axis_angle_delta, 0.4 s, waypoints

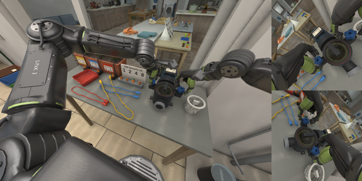R 496 -48 149, 1 0 -100, 70 72 1, 41, tips 15 18 124, 24 75 125, 6 75 125, -10 40 65, -21 39 59. L 496 106 153, 0 1 -100, -99 13 0, 41, tips 15 -19 124, 24 -75 126, 6 -75 126, -10 -39 64, -21 -39 59. Base. Head 24 46. Camera 96 33 481, 63 28 -72, 41 -91 0

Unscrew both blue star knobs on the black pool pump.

right position: 0.1 0.1 0.0; rotation: 0.01 0.00 -1.00 38.8; gripper: 4.1; thumb: 0.0 0.0 0.0; index: 0.0 0.0 0.0; middle: 0.0 0.0 0.0; ring: 0.0 0.0 0.1; little: 0.0 0.0 0.0
left position: 0.1 0.2 0.0; rotation: -0.01 0.00 -1.00 38.0; gripper: 4.1; thumb: 0.0 0.0 0.0; index: 0.0 0.0 0.0; middle: 0.0 0.0 0.0; ring: 0.0 -0.1 0.2; little: 0.0 0.0 0.0
base: 0.0 0.0 0.0
